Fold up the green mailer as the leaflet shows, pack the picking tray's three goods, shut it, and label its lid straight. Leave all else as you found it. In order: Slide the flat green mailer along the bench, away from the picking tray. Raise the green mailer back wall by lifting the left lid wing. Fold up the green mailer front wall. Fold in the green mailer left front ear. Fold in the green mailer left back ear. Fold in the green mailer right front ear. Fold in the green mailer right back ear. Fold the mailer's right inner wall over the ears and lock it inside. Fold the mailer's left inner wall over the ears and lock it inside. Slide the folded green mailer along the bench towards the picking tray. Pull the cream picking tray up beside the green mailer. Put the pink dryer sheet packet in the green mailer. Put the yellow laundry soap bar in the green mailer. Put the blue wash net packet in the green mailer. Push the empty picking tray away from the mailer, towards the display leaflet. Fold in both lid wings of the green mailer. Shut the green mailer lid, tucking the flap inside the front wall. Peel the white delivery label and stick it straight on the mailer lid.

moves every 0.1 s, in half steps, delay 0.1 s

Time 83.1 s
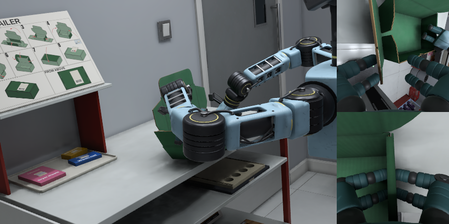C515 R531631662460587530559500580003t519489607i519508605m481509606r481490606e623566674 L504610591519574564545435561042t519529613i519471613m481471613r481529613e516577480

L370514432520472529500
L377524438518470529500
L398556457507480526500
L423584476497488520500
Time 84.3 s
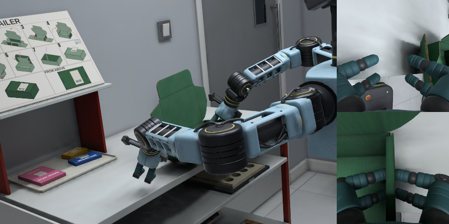C515 R531631662458586530559501580003t519489607i519508605m481509606r481490606e624566674 L474625577490570571548441565042t519529613i519471613m481471613r481529613e521579474

R508514500505500516500
R506514500t500508496i500487486m500487488r500514489
R504510498
R502506500 L502498500
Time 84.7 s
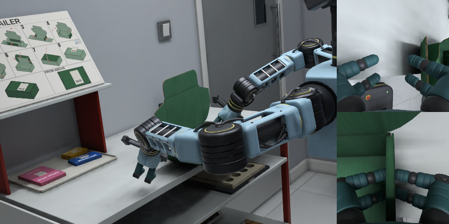C515 R532633662452582532559503580003t519488607i519508605m481509606r481490606e625568675 L474625577490570571548441565042t519529613i519471613m481471613r481529613e521579474

hold
hold
L516510529
L529516559500498500500
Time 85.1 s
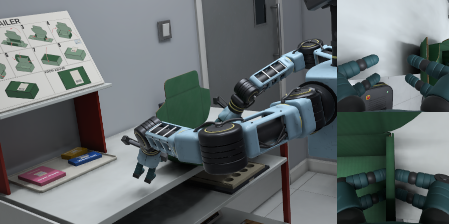C515 R531634662451581532559503580003t519489607i519508605m481509606r481490606e625568675 L474625577490570571548441565042t519529613i519471613m481471613r481529613e521579474

L540498576502498498500e468502542
L542470576e472494539
L546448570504500498500
L549444568
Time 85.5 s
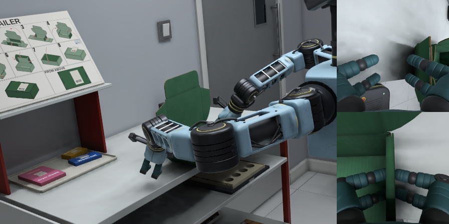C515 R531634662451581532559503580003t519488607i519508605m481509606r481490606e625568675 L480624590491569571547440565042t519529613i519471613m481471613r481529613e515579481

L551450567500500502500
L554458571494500506500
L556470573485500513500i500499501r500501501
L558478575475500519500
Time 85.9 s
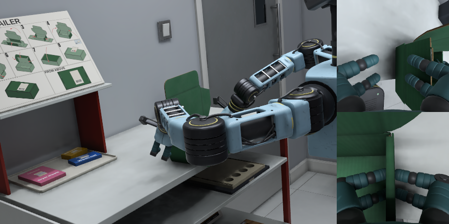C515 R531634662452581532559503580003t519489607i519508605m481509606r481490606e625568675 L488616602490570570548441565042t519529613i519471613m481471613r481529613e510577490

L558496571467500524500e466474612
L553512567465500528500e474468619
L543534556467500526500e484476611
Re498502498 L534552540471500523500t500497497i500503497m500503497r500499498e489496593
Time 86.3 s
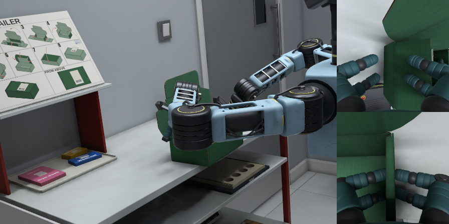C515 R532634662451581532559503580003t519488607i519508605m481509606r481490606e626568675 L497616614480580556555462575043t519529613i519470614m481471613r481527613e505573509

L519558523473500521500r500499498e496502576
L510558509473500521500i500503497r500500498
L502550500477500519500i500502499m500502499r500499499
L500542498481500515500t500496498i500505498m500505498r500495498
